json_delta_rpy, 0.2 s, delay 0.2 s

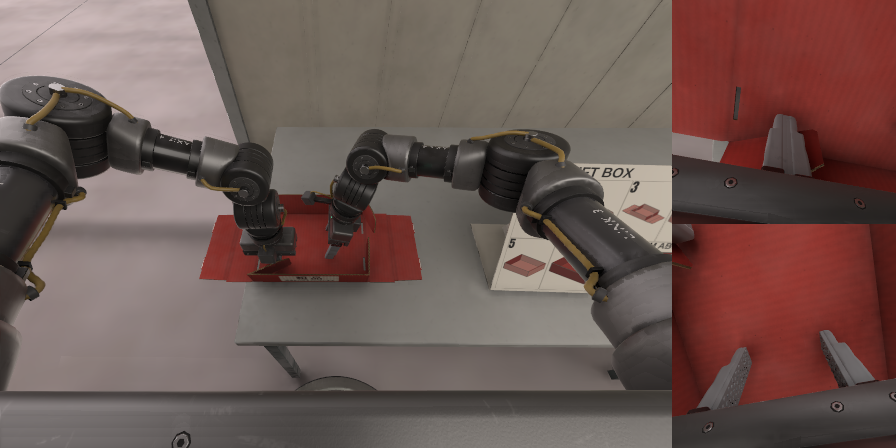R 511 14 817, 0 26 -96, 100 0 0, 72. L 447 142 823, 0 0 -100, -1 -100 0, 0. Base. Head 0 55. Camera 120 -1 1448, 58 0 -82, 0 -100 0

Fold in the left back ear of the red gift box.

{"left": {"position": {"x": 2.9, "y": 32.3, "z": 0.4}}}
